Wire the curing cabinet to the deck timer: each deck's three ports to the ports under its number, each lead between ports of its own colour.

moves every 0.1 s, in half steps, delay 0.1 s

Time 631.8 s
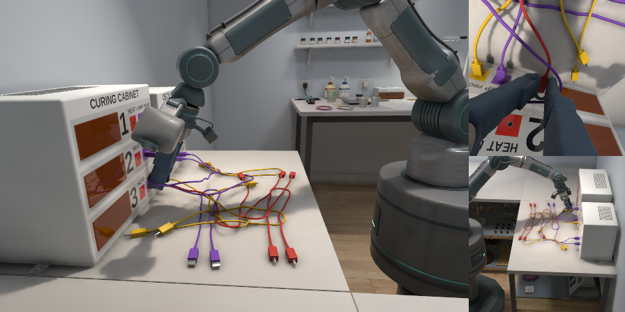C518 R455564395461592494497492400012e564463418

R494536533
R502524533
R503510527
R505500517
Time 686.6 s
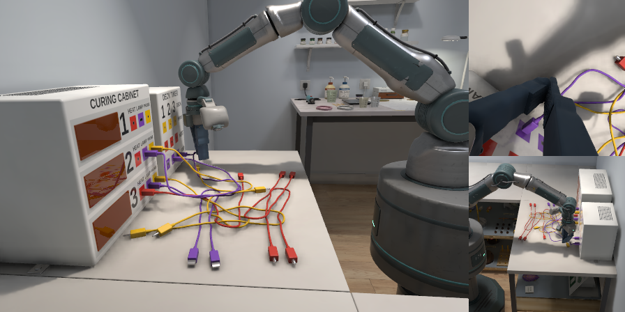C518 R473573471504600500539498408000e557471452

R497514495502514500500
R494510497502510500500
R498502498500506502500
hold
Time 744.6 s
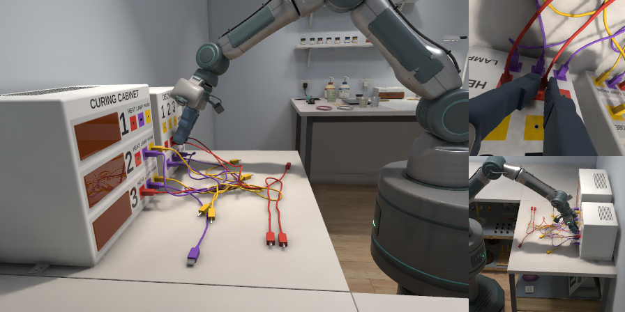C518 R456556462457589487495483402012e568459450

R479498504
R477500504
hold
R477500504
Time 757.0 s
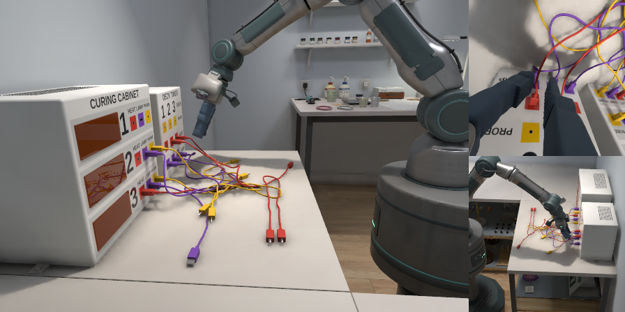C518 R470552472461591486495483402021e577452454

R531476465502484500500
R538484442502474500500
R542496420502468498500
R544504409504464499500
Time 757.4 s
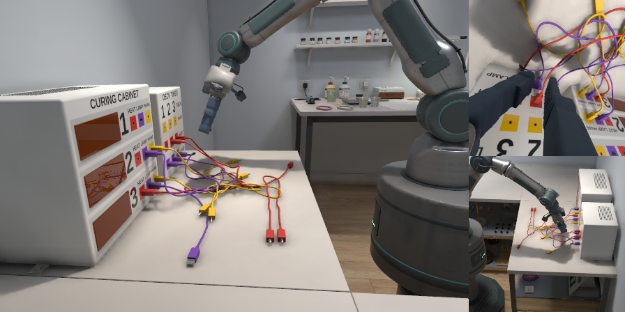C518 R477549461464591481511484402021e583448450

R545510405504460501500
R545510403502460500500
R545512403502460500500
R545512403502460500500
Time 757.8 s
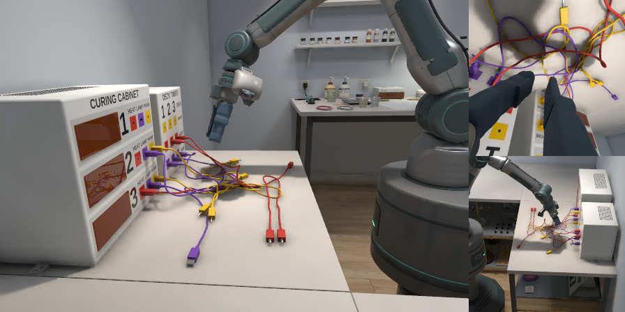C518 R486552440469592475539488409021e587445443

R545514405502462500500
R543516404502462500500
R543514404502460500500
R543514404502460502500
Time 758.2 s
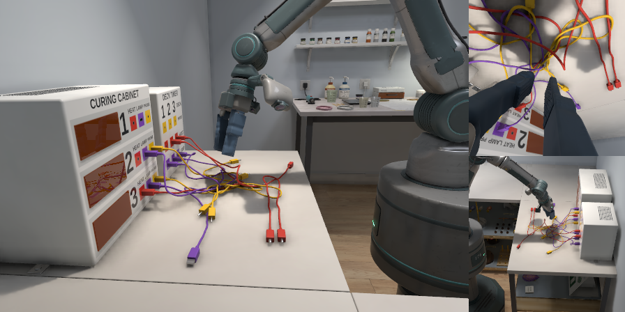C518 R495556419477592469564490424021e589443436

R545514405502462502500
R544516407502462502506
R542516406502460502500
R542518406500460502500
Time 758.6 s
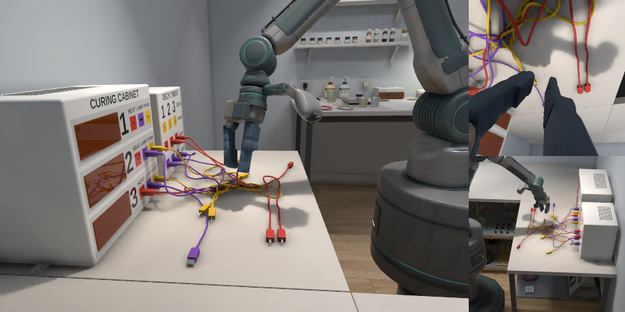C518 R504560399485593466584494445027e590443430

R542518406500462502500
R542520406500464502500
R542522408500464502500
R539524416499466504500
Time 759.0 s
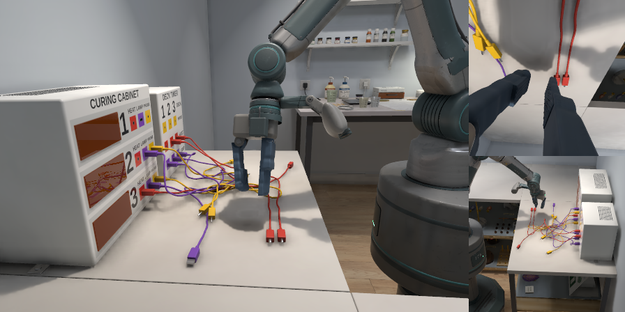C518 R513565378493593463595495471027e588445422

R530528430499472504500
R520530447500480502500
R513528466500488500500
R507522483
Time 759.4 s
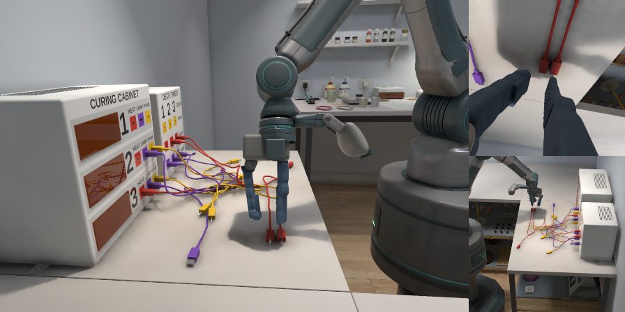C518 R517572366498593463599497486027e585448415

R503512494
hold
hold
hold
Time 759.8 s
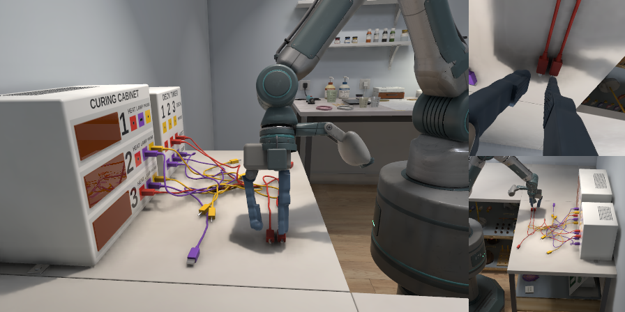C518 R517574365498593463599497486027e584449415

R492500486500496500500
R483504474500494500500
R485512481
R497516495
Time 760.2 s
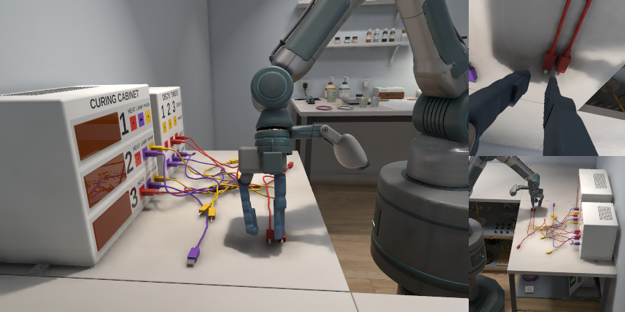C518 R514575362499593463599497489027e581451412

R502512500
R502508500
R501502504
R500498508
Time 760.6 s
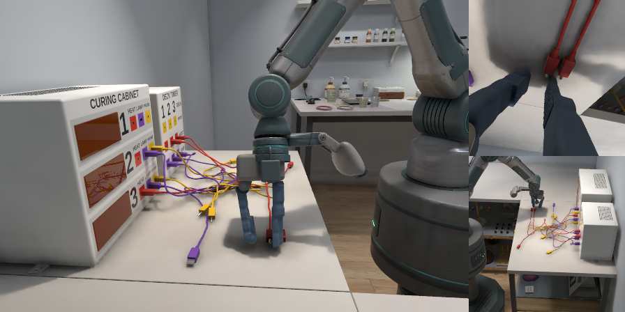C518 R514578362499593463599497489027e579452412

R493496507
R481496504
R475498505
R477498504
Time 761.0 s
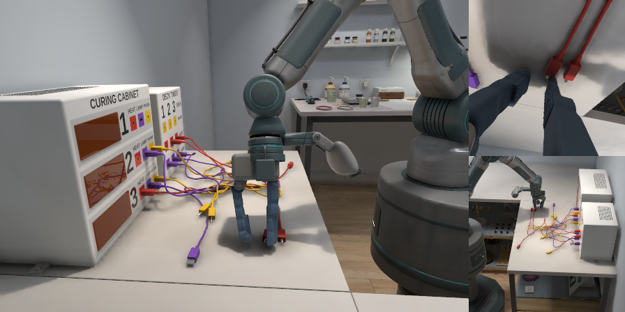C518 R511578363499593463599497489027e577453412

R488494500
R498486498
R502476498
R506472503
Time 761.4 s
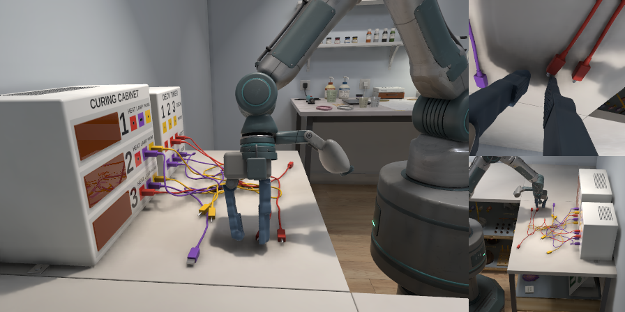C518 R509575363499593463599497489027e577453413

R514478521498510498500
R523488541498522491500
R527496552498526489500
R526502548498524491500
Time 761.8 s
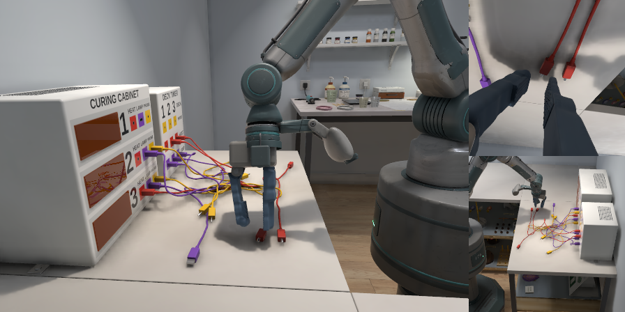C518 R512573370498592462597492477027e581450417

R517502528499516496500
hold
R502498500
hold
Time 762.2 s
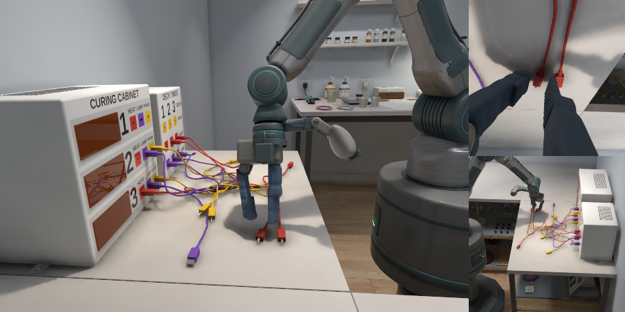C518 R514574373498592461595490470027e582449419

R502496502500500500494
R504498503500504500500
R504502503500506500500
R502504500
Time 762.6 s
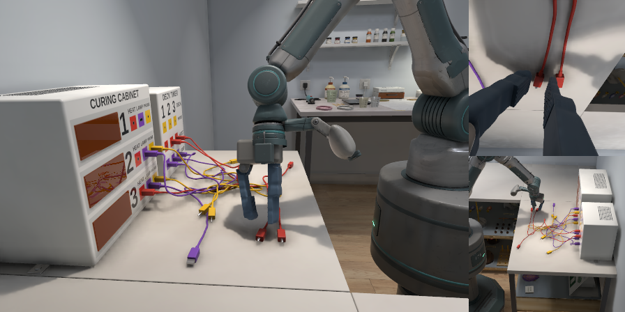C518 R514574374497592462594490468021e582448419

R498506498500502500500
R497508495
R499508496
R499508496
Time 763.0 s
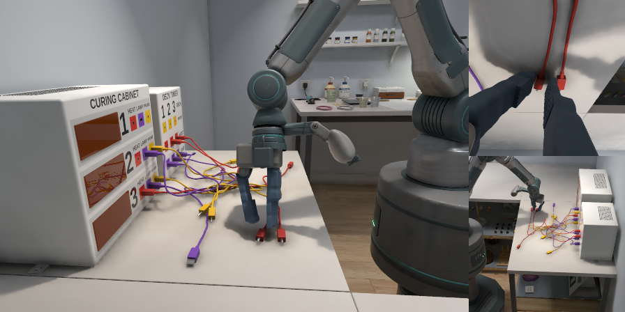C518 R514576373497592462594490467021e581450418

R498506498
R499506496
R501506496
R501506496
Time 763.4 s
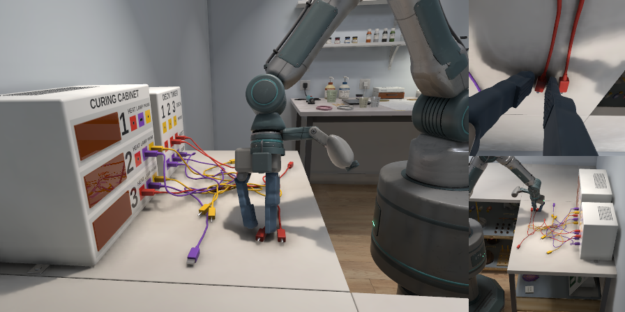C518 R513578372497592462594490467021e579451417

hold
hold
R502498500500500500479
hold
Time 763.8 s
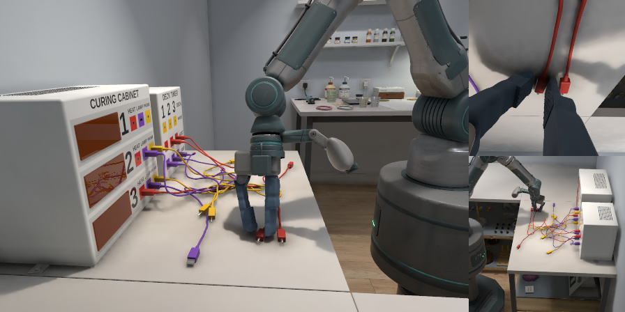C518 R513579372497592462594490467021e579451417

hold
hold
hold
R502494500
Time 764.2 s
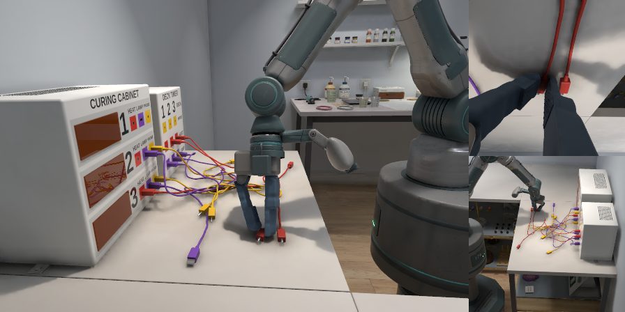C518 R513579372497592462594489467012e579451417

R502488500
R502476500
R502464500
R502468502
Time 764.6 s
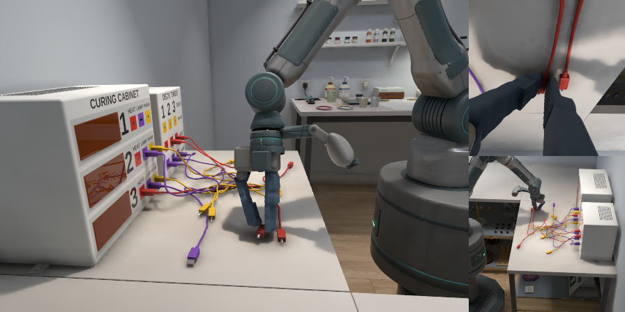C518 R513575372497592462594489467012e581450418

hold
R502496500
hold
hold
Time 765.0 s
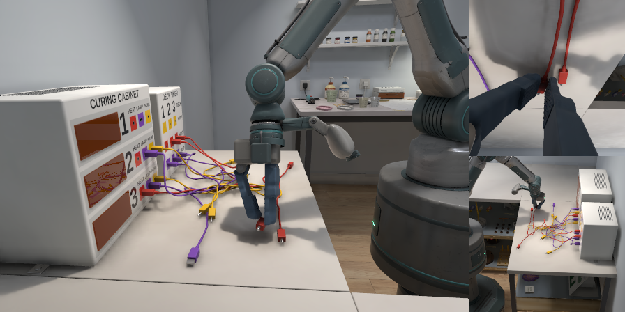C518 R513573372497592462594489467012e582449418

R502494500
R501478504500502500500
R498460510500504500500
R489446526498512500500
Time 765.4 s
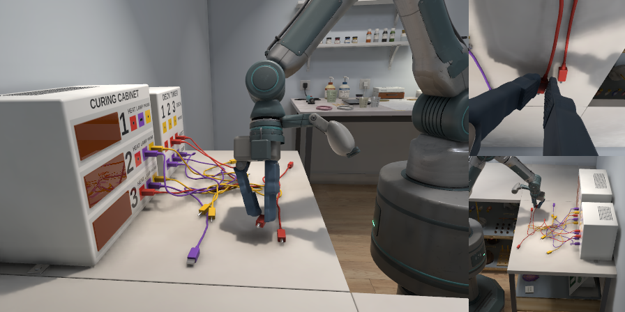C518 R512569373496592462593489465012e584447419

R479444545498522500500
R469448567498532500500
R464456581500540498500
R459460588498544498500
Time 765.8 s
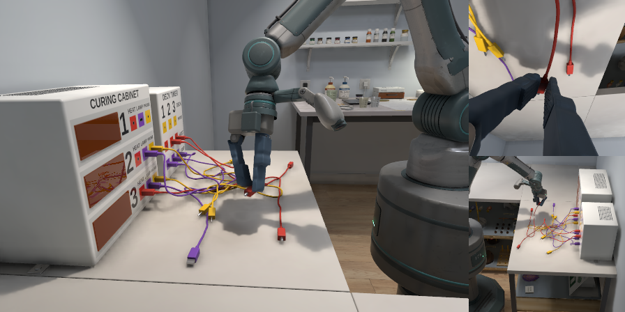C518 R506558386489592462583488446012e589444426

R458464592498544500500
R458466594500544500500
R458468594500546500500
R456470591498546500500
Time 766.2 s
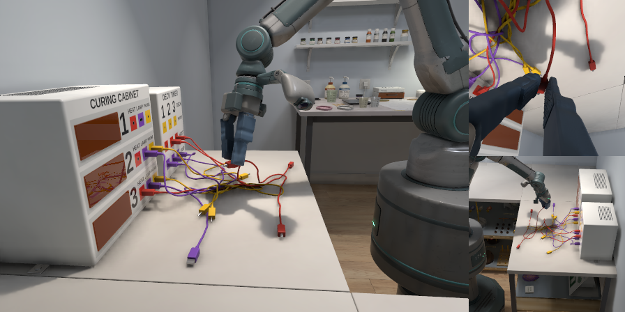C518 R496551406478591466560486422012e592442432

R458470594498546500500
R456470593500546500500
R456470593500544500500
R452472593498544502500
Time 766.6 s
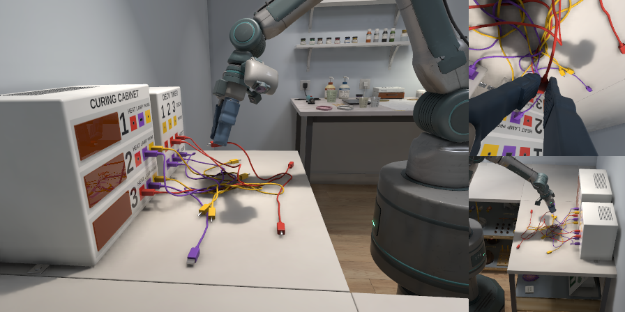C518 R486546426469591474531484406012e591442437

R450472590498544502500
R449476586500540502500
R445480575500536502500
R438488555500524502500
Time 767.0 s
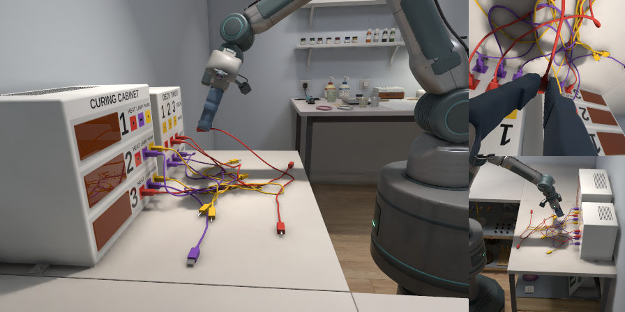C518 R475541444462591483502482402012e587445442

R435498532502514500500
R440518517
R450534507
R467550504
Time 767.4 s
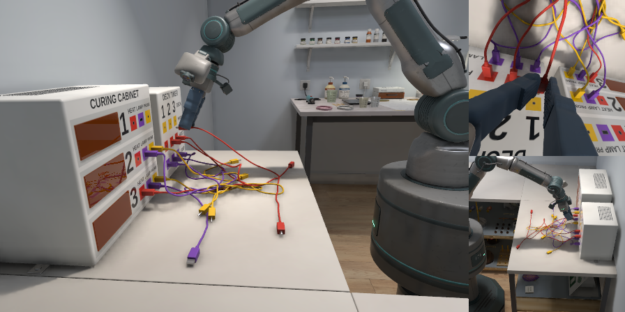C518 R462545449461591486495483402012e575452444

R484556501
R494546501
R500530500
R502514500
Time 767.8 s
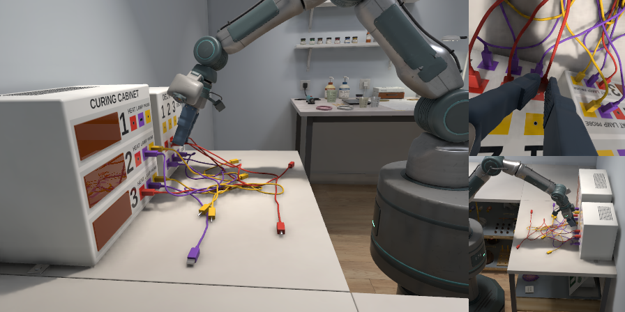C518 R459555449461591486496483402012e570456445

hold
hold
hold
R498496502
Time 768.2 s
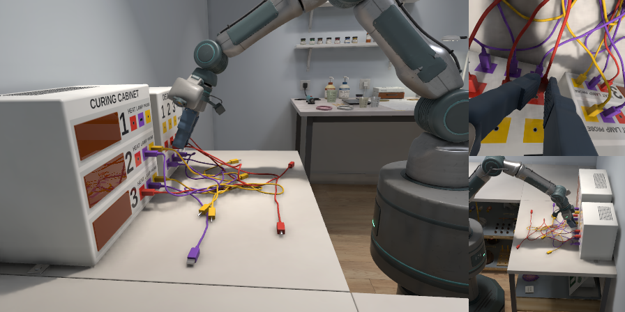C518 R459556449461591486496483402012e570456445

R491496502
R489498502
R491498502
R493496503
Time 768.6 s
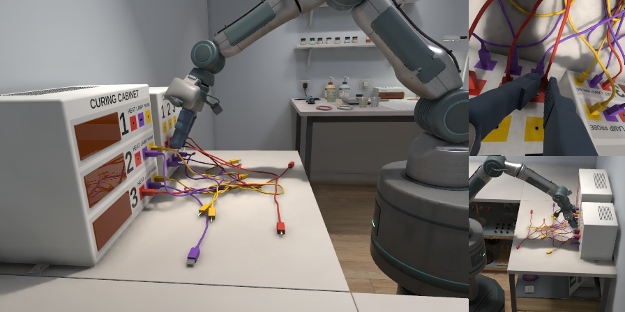C518 R457556449461591486496483402012e568458445

R491494502500500502500
hold
hold
hold
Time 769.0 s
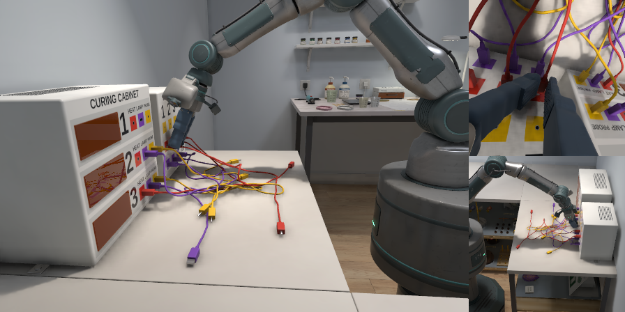C518 R456556449461591485496482402012e567459445

R491496504
R485496503
R481496504
R477496504
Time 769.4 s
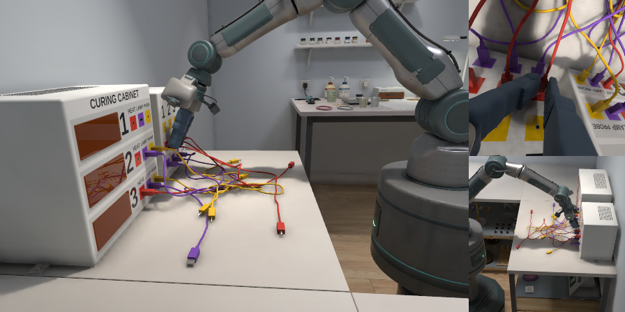C518 R455556449462591485496482402012e566460445

R475496505
R477496504
R475498505
R475498503
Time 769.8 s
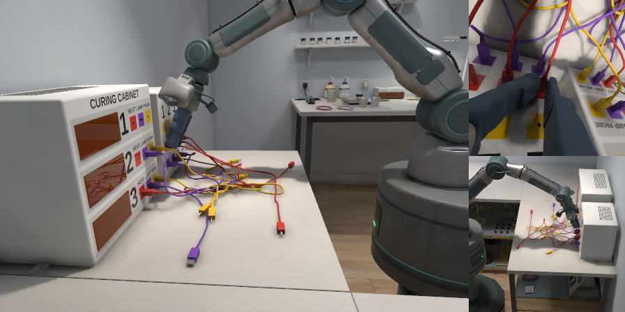C518 R454556450463592485495482402012e565461446

R477498504
hold
hold
R477498504
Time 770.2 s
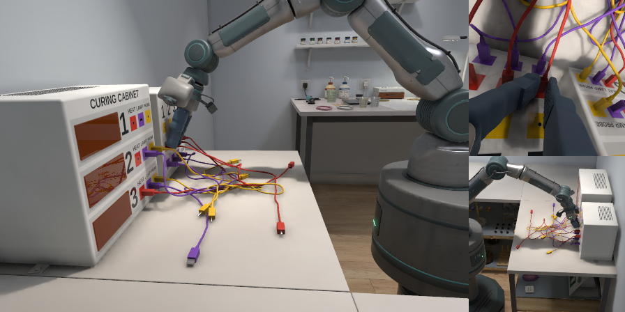C518 R454556450463592485496482402012e565462446

hold
hold
hold
hold
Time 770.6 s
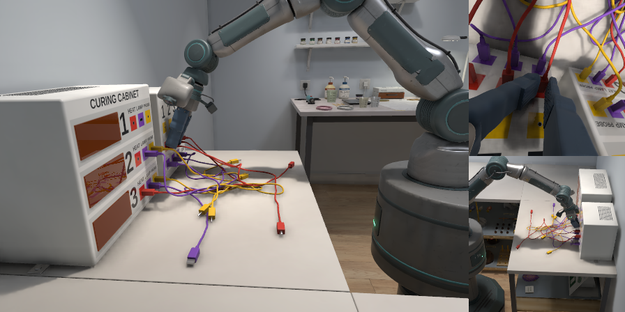C518 R454556450463592485496482402012e564462446

hold
R485498501
R494496501
R498496500
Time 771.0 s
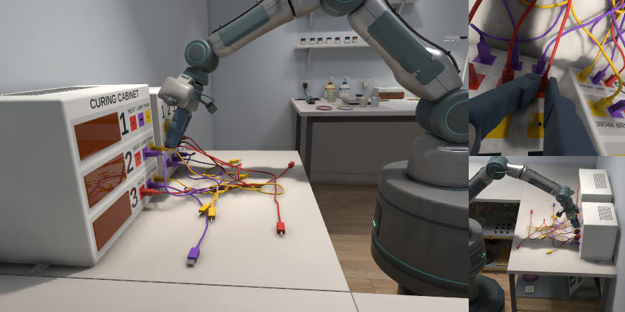C518 R454555450462591485496482402012e565461446

R502496500499500504510
R502496498500500502509
hold
R502494498
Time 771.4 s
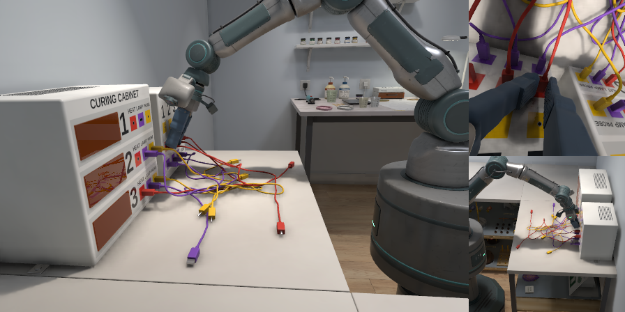C518 R453556449461591485496482402021e566460445

R506490499
R510482502
R514474503500502502500
R519468506500506500500
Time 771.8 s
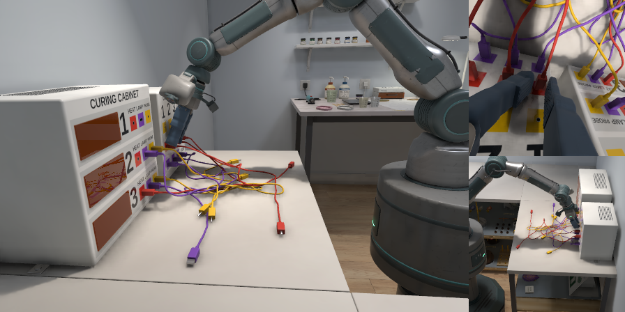C518 R455553449460591485496482402021e568458445

R525464509500512500500
R533472510500524500500
R541480512500538500500
R545488511502550500500
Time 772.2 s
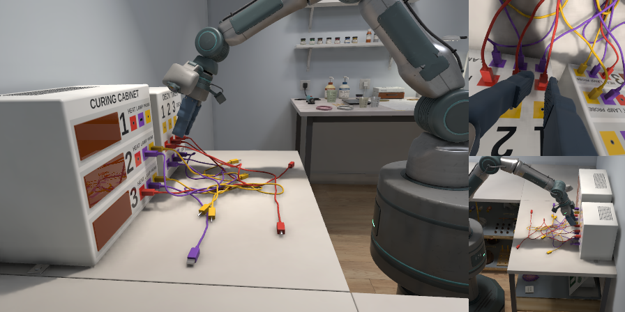C518 R461547451458591492478482404021e575452443

R547494509502556498500
R549498509500560498500
R549500511500562500500
R551502510500562500500
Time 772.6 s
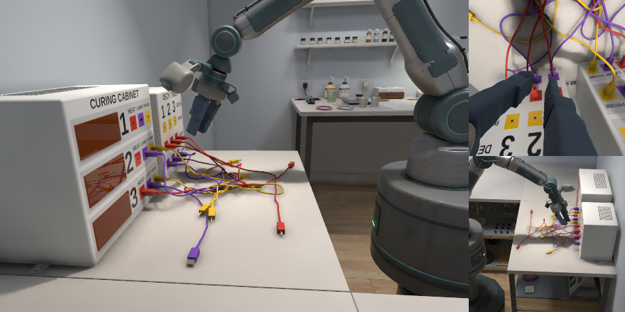C518 R471547454460591511440483422021e583447439

R551504510500560498500
R551506510500560498500
R551508508500562498500
R551508508500562498500
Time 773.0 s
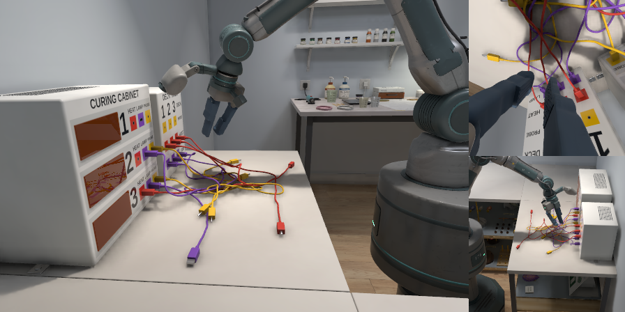C518 R482549455470591527412484456021e586445436

R549508507501562496500
R549508507501560496500
R550510505500560498504
R550512505500560498500
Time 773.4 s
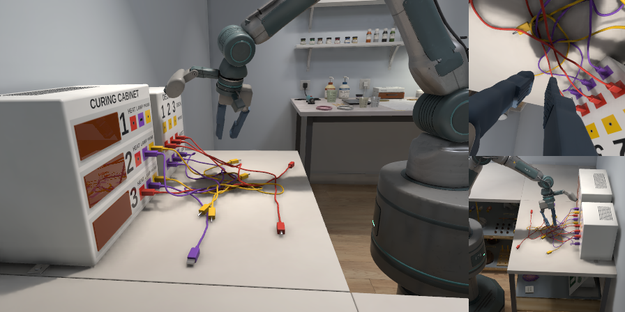C518 R492551457486592538401485499021e584446434

R548514505501560496500
R548516505499560496500
R548516503498560498500
R546518503498558498500
